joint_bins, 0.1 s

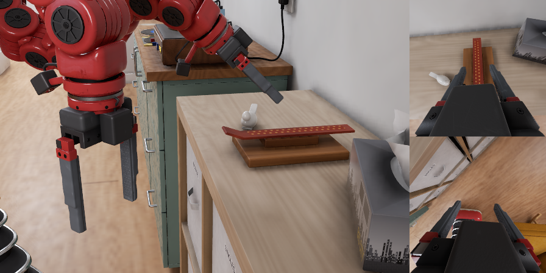R joints 16 33 -15 0 4 -33 14, 716 -109 70, 0 0 -100, 0 -100 0, 80. L joints -32 16 29 20 9 -35 45, 739 299 127, 49 51 -71, 72 -69 0, 57. Torso joints 558. Camera 1109 -462 377, -52 76 -38, 83 56 0

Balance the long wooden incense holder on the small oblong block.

128 128 128 128 128 128 128 255 128 128 128 128 128 128 128 181 128
